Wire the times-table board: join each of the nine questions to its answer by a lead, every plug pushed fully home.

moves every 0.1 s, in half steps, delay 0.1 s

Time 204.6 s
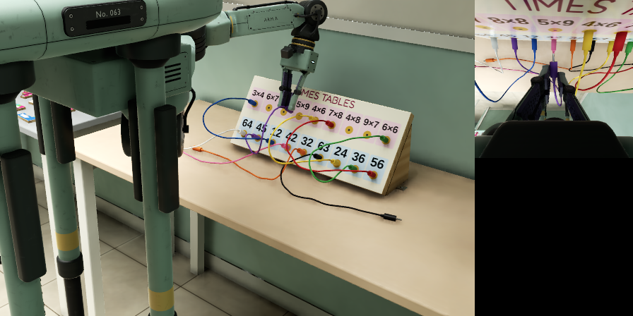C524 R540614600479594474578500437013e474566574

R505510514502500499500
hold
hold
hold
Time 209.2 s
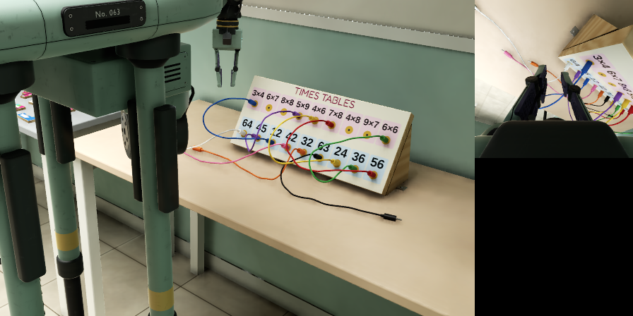C524 R493608637500600492600500503026e441560569

R404544549514462502500e453510488
R404554549514460505500e459516489
R408558548514460505500e465524494
R407560549514460505500e470528498
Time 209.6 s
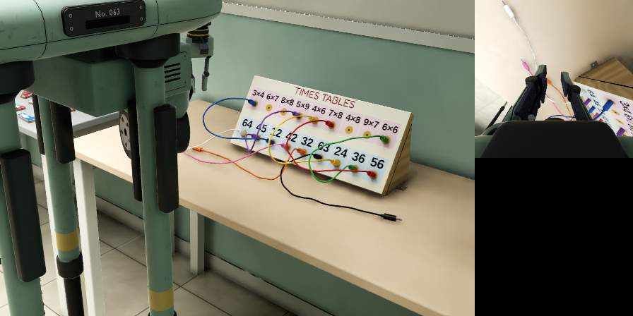C524 R472617648499600502595500532026e431563567

R410560547513462507500e480528500
R411560546512462509500e490526503
R417558543512464509500e495526504
R431548538510470507500
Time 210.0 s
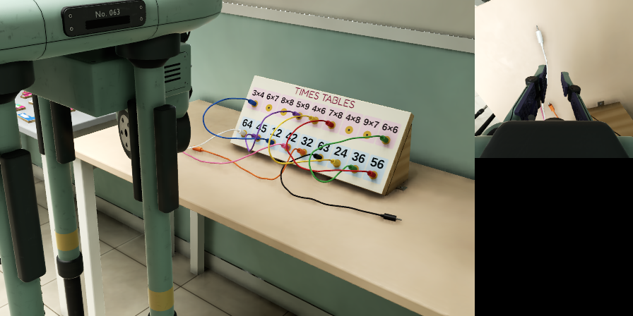C524 R452630658493599509581500558026e427570567

R448536527508476507500
R463524518504484505500
R482512509502492503500
hold
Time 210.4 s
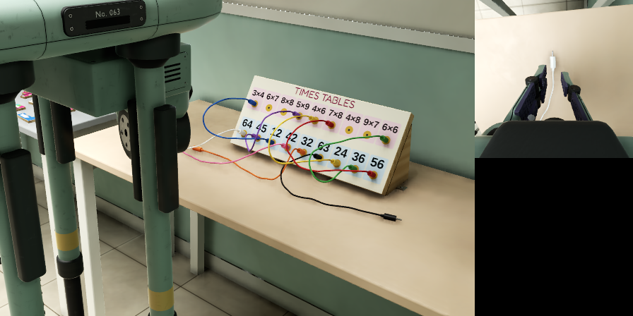C524 R440638665487598512569500572026e428575569

hold
hold
R501520502
R500544500
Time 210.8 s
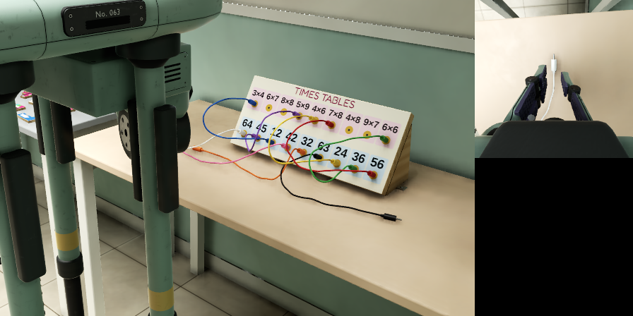C524 R440639665486598513569500573026e427575569

R502560499500498500500
R500562497e497524502
R502550499
R500536500
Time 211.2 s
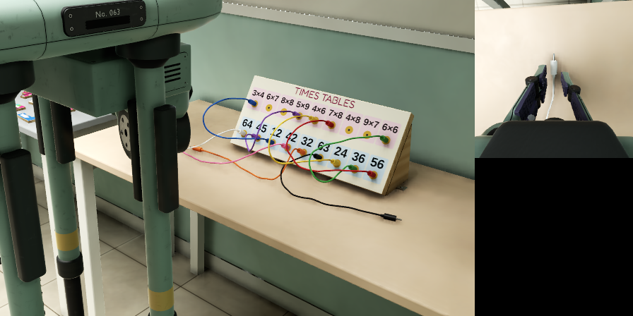C524 R440650665486598513568500573026e427580569

R500518500
hold
hold
R500504500500500500474
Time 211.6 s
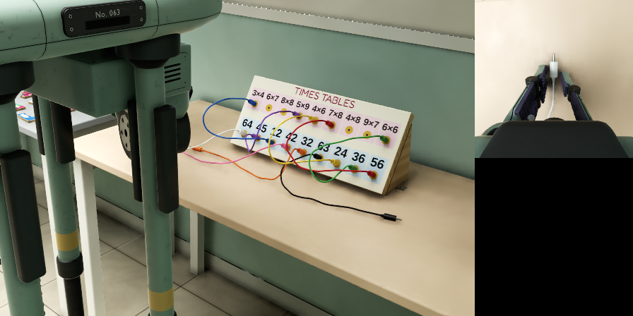C524 R440654665486598513568500573026e427582570

hold
hold
hold
hold
